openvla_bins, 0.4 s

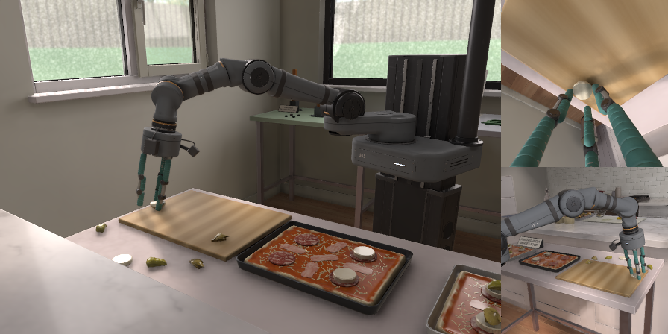R -269 95 1096, -20 96 20, 74 28 -61, 46. Base. Camera 421, -2 -96 -28

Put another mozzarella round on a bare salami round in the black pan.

128 122 126 128 128 128 91 128 128 128
